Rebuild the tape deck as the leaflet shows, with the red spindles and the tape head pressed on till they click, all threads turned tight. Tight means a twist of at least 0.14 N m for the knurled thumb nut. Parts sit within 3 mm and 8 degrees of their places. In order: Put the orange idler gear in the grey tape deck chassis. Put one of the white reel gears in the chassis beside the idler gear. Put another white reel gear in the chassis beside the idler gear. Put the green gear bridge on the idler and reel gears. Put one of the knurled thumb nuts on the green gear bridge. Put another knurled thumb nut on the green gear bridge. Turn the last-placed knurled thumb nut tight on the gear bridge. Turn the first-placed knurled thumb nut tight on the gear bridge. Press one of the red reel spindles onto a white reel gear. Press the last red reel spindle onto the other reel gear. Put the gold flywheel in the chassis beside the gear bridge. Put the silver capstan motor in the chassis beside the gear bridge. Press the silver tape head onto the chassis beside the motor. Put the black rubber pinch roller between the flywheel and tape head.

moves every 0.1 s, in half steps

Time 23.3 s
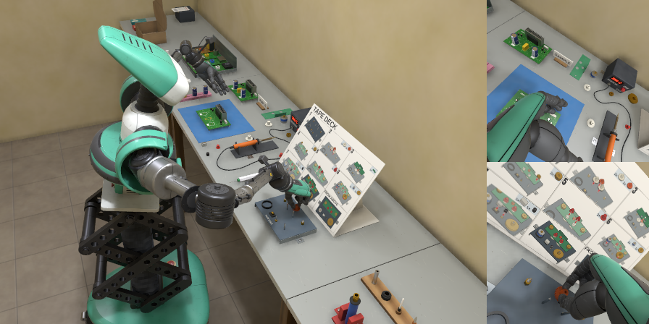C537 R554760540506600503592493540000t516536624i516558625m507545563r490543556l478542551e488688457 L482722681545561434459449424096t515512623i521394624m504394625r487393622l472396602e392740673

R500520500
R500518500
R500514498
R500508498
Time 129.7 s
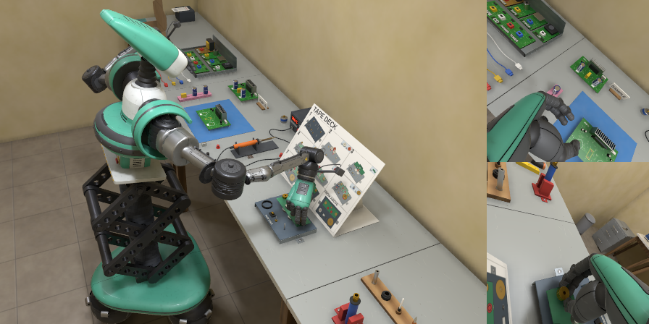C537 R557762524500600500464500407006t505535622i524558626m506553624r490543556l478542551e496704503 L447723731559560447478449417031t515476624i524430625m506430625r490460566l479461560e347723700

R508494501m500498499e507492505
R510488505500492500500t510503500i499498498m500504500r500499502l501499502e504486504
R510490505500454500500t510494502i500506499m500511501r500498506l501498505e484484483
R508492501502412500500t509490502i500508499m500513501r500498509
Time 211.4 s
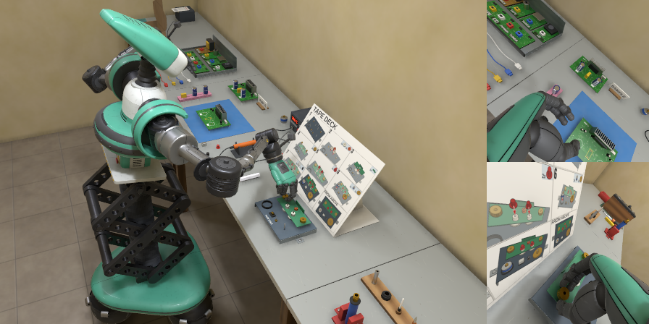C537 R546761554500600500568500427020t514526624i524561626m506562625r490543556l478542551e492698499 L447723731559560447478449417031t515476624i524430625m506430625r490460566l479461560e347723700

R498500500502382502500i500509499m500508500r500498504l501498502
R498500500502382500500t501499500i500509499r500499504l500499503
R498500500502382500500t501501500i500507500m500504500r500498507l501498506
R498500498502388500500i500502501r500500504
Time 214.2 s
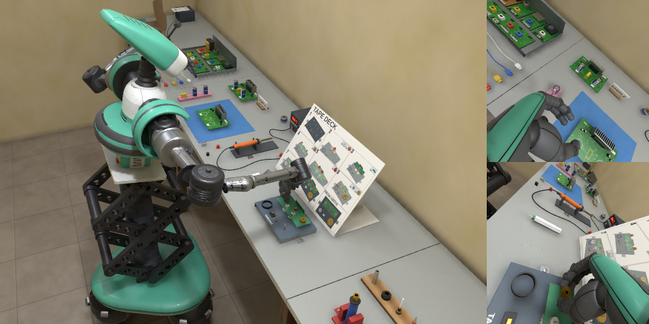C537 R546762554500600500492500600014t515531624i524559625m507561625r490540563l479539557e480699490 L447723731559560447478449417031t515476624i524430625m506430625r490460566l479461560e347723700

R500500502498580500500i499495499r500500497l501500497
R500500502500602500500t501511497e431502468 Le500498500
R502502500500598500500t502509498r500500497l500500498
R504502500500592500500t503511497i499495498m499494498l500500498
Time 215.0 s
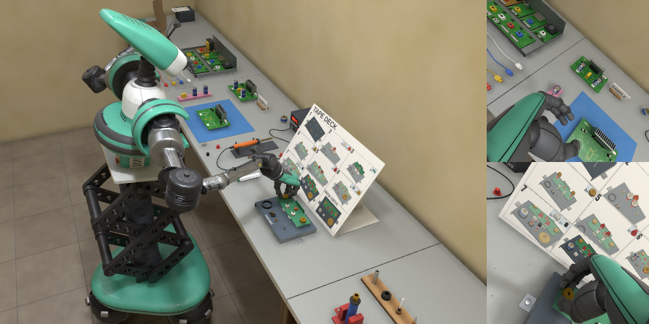C537 R545762555499600500593500536012t516532624i525555625m506562625r491541557l479540552e466698484 L447723731559560447478449417031t515476624i524430625m506430625r490460566l479461560e347723700

R509502489498602498500r499501499l500501499
R507502491498608500500t500513496i499496498m500491497
R505500491498616500500t498512496i499494498r500501499l500501499
R503500490496620500500
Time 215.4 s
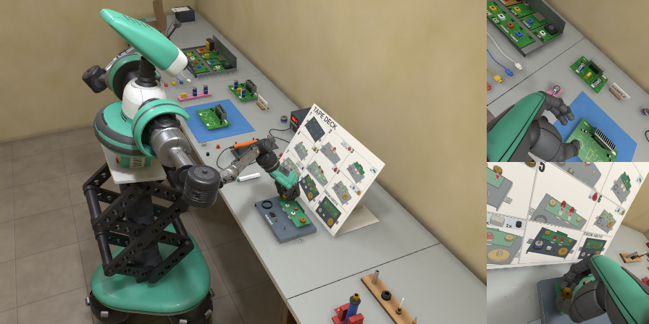C537 R547762554500600502592500461011t519531624i524555624m506560625r490542556l478542551e477699489 L447723731559560447478449417031t515476624i524430625m506430625r490460566l479461560e347723700

R501500490496620500500t496513496i499496499m500494498r500501499e600506567
R499500492496620502500e593502572
R497500492496620502500e581502571
R495500492496620502500e566506568
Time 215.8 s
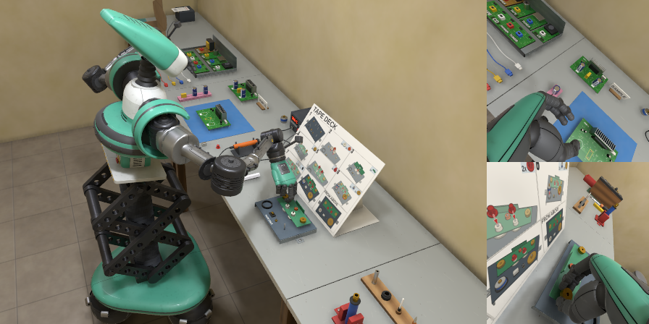C537 R547762554502600501533501406012t517531624i523555624m506560625r490543556l478542551e495700502 L447723731559560447478449417031t515476624i524430625m506430625r490460566l479461560e347723700

R493500495496608502500e549506556
R493498495496568504500
hold
hold
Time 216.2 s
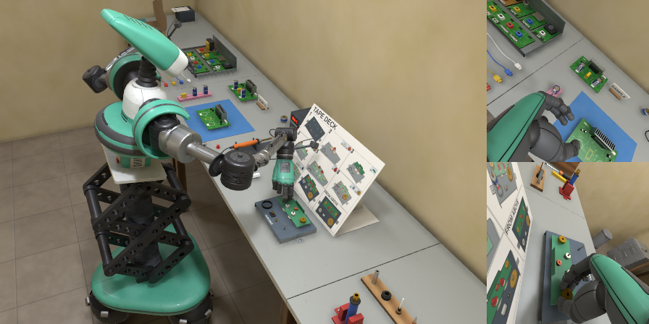C537 R547762553501600500493500400012t516530624i523555624m506560625r490543556l478542551e502700510 L447723731559560447478449417031t515476624i524430625m506430625r490460566l479461560e347723700

R494498499t498514496i499498499
R494494501t499507499i500499500m500497499e502492502
R494490505500494502500t500499500i500499500m500499500e500486498
R494490505500454502500i500501500m500501500e486486481
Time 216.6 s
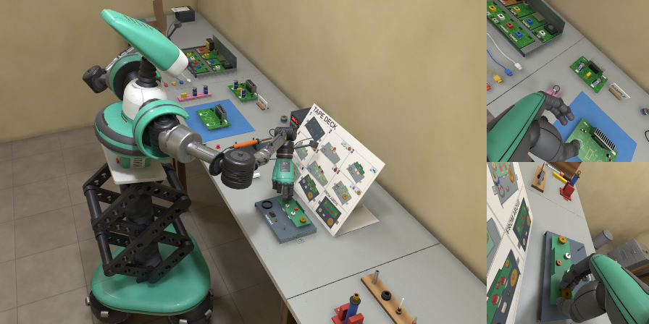C537 R547761553501600500497500400014t516530625i524556625m506562626r490543556l478542551e502699510 L447723731559560447478449417031t515476624i524430625m506430625r490460566l479461560e347723700

R494492503500412502500t500498499i500501499m500501499e464492457
R494496501500386502500t500498500i500501499m500502499e444492439
R494498501500382502500t500497500i500502500m500503500
R496500500500380502500t499494500i500509500m500506500r500498503l500499501
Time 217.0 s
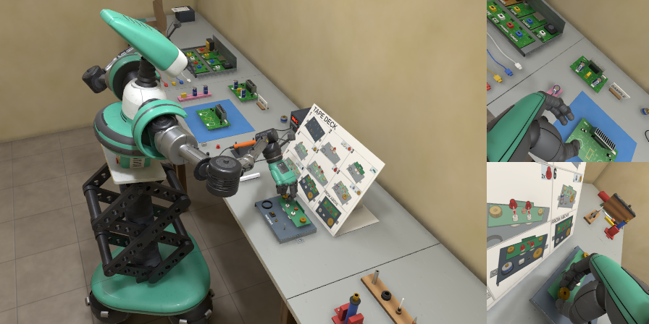C537 R546761554501600500560500420019t516527624i524559625m506564625r490543556l478542551e492698499 L447723731559560447478449417031t515476624i524430625m506430625r490460566l479461560e347723700

R496500500500380502500t499496500i500511500r500498506l501498505
R496500498500380502500t499499500i499509500m500503500r500499505l500498504
R496500498500382502500i499503500r500500503l501498504
R498500498502388500500r500501504l501498503
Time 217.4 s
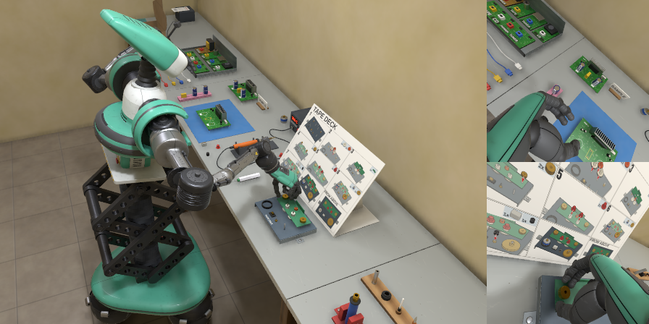C537 R546761554499600499600501500029t515525624i523569625m506568625r490541561l478539556e473699486 L447723731559560447478449417031t515476624i524430625m506430625r490460566l479461560e347723700

R500502498502396500500l501499503
R502502496502402500500r500500502
R502502498502408500500r500500502
R502502498504412500500l500501501
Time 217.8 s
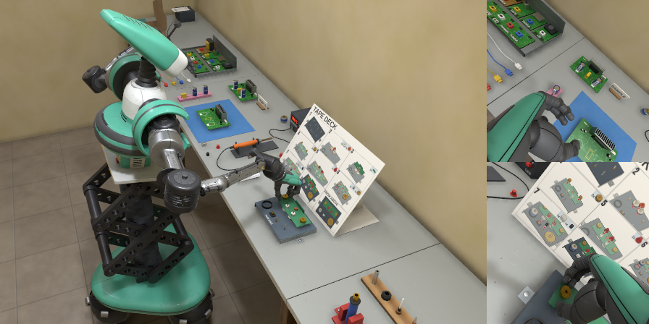C537 R545761554499600499578501562029t515525624i523569625m506568625r490541565l479538558e465698483 L447723731559560447478449417031t515476624i524430625m506430625r490460566l479461560e347723700

R502502500502412500500r500499501
R502500500502410500500r500499501
R502500502502404500500l500500501
R500502502502394500500
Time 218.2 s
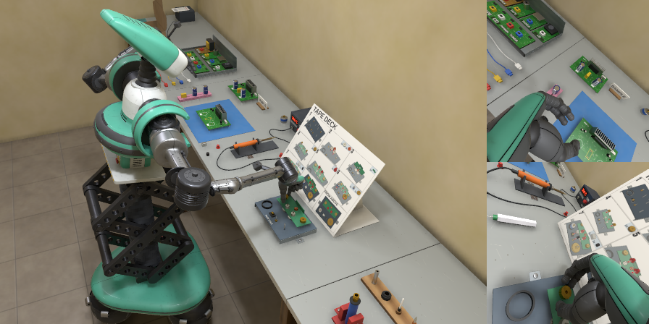C537 R546762553500600499533501594029t515525624i523569625m506568625r490540566l479539559e471699486 L447723731559560447478449417031t515476624i524430625m506430625r490460566l479461560e347723700

R500500502504404500500
R500500502502442502500
R500500500
hold
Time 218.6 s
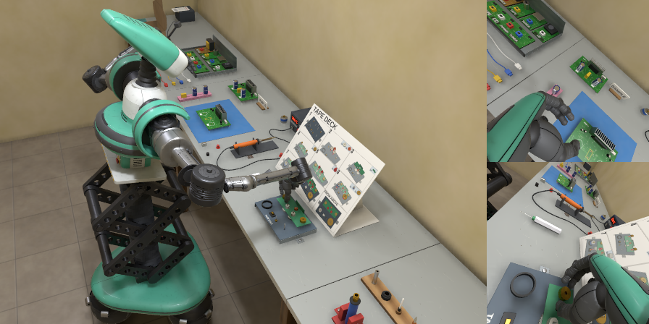C537 R546762554500600500489500599029t515525624i523569625m506568625r490540566l479539560e481699490 L447723731559560447478449417031t515476624i524430625m506430625r490460566l479461560e347723700

hold
Rt500504500i500497500m500495500
Rt500505500
Rm500495500
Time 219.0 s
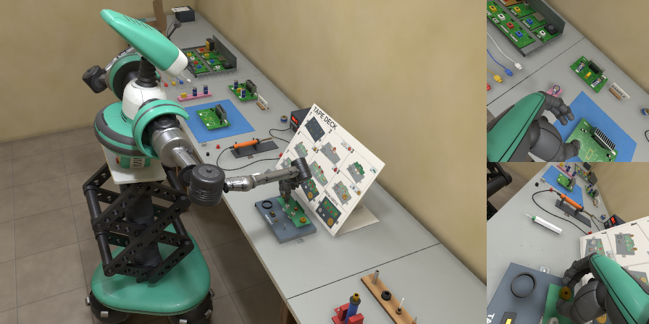C537 R546762554500600500489500599023t515528624i523566625m506565626r490540566l479539560e481699490 L447723731559560447478449417031t515476624i524430625m506430625r490460566l479461560e347723700

Rt500504500i500497501m500500499
Rt500499500
Ri500496500
Ri500494500
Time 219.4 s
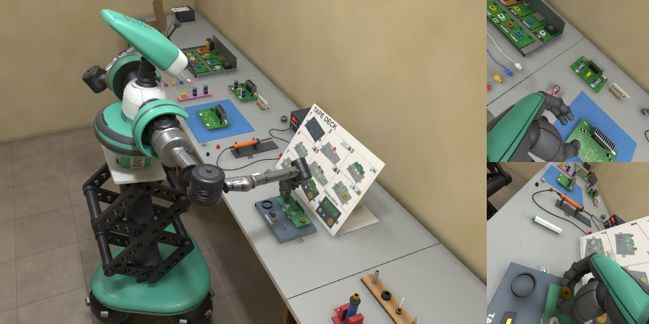C537 R546762554500600500490500599021t515528624i523564626m506566625r490540566l479539560e481699490 L447723731559560447478449417031t515476624i524430625m506430625r490460566l479461560e347723700

Ri500494500
Ri500495500m500501501
Rt500502500i500498499
Rt500507498i500497498m500498499r500500499l500500499
Rr500500497l501500497
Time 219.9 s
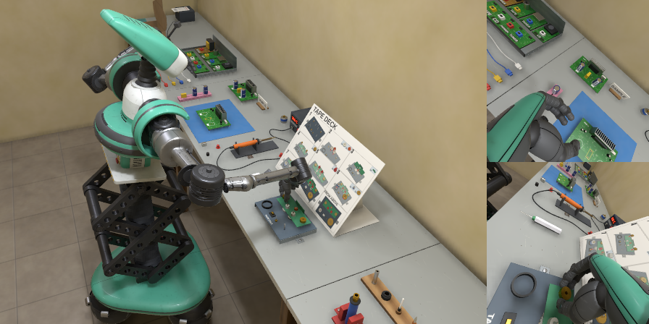C537 R546762554500600500490500599018t515529624i524559625m506565625r490540566l478539559e481699490 L447723731559560447478449417031t515476624i524430625m506430625r490460566l479461560e347723700

R500500500500516500500i499496499m500497499
R500500502500560498500t500505499r500500497
R500500502500594498500r500500497l500500497
R500500500500600500500t502506499i499495499m500499500
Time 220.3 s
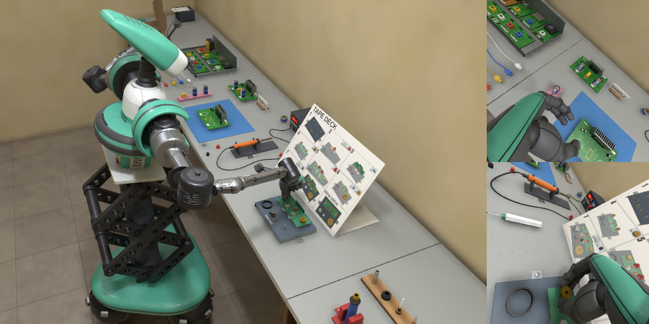C537 R546762554500600499525501597016t514530624i524559626m506563624r490540562l479539556e473698487 L447723731559560447478449417031t515476624i524430625m506430625r490460566l479461560e347723700

R502500500500594500500t503507499m500499500r500500497e452500480
R504502502500590500500t503509498i499494498m500498499r500500497l501501498
R506502501500590498500t503510498i498492497m500497499l501501498
R506502497498590498500t504512497i498492497m500497499r500501498
